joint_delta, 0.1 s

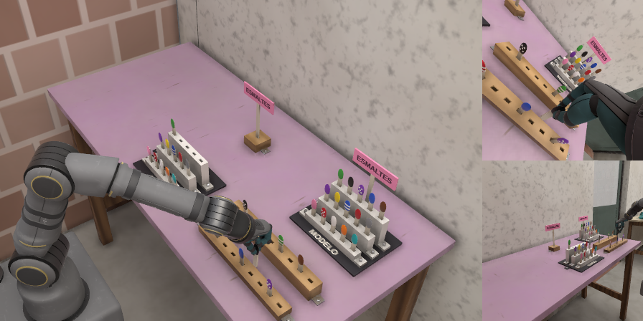R joints 37 12 -1 103 36 40 -62, 467 -224 111, 0 0 -100, 100 1 0, 0, tips 12 33 104, 14 46 105, 6 37 58. Torso joints 452. Base. Camera -12 -828 1046, 44 61 -66, 81 -58 0

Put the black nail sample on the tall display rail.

R421442522541429463644501t501508497i501492497m500500498 B500500500
